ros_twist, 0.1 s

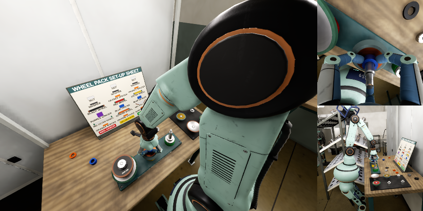R 272 49 951, 1 1 -100, 2 -100 -1, 31, tips 0 -24 132, 21 10 131, -20 11 131. Base. Head -36 44. Camera 38 161 1536, 58 -43 -69, -59 -80 0

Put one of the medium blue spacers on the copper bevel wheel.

twist: {linear: {x: -0.001, y: 0.001, z: 0.012}, angular: {x: 0.00, y: 0.00, z: 0.00}}
gripper: {position: 0.033}
thumb: {thumb_x: 0.000, thumb_y: -0.013, thumb_z: 0.000}
index: {index_x: 0.032, index_y: 0.011, index_z: 0.001}
middle: {middle_x: -0.031, middle_y: 0.010, middle_z: 0.001}
cmd_vel: {linear: {x: 0.000, y: 0.000}, angular: {z: 0.00}}
head: {pan: 0.00, tilt: 0.00}
